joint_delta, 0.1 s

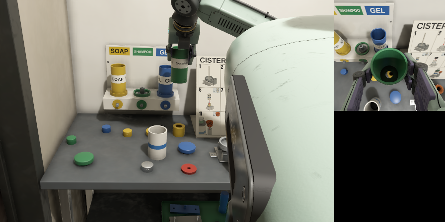R joints 16 113 -67 92 75 -96 -114, 769 298 298, 66 11 -75, 17 -98 1, 52. Torso joints 576. Camera -146 216 518, 90 11 -41, 14 -99 4

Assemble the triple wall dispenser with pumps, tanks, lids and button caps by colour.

R427485479416468530452489
